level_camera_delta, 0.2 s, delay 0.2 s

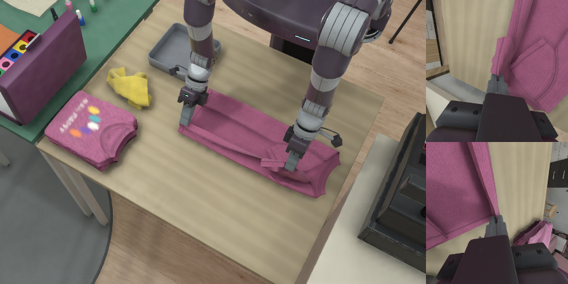R -90 1252 762, -27 84 -47, -42 -54 -73, 4. L 222 1196 577, -19 92 -34, 45 39 80, 4. Base. Camera 1300, 0 88 48, 100 0 0

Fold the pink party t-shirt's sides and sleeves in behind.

R509506515491500505499 L523518538490500506501 B500500500
